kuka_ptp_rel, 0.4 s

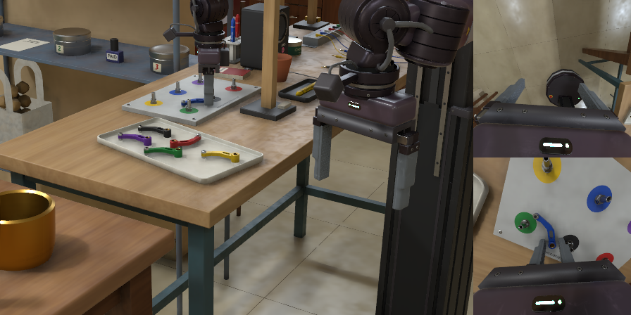R joints 1 84 -97 90 6 -6 -46, 43 -508 28, 0 0 -100, -69 -72 0, 26. L joints 8 -7 14 92 -47 -102 33, 472 217 182, 0 0 -100, 0 -100 0, 110. Torso joints 945. Base. Camera 1220 732 578, -66 -65 -38, -70 71 2

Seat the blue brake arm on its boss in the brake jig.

R: GRIP(0.0)
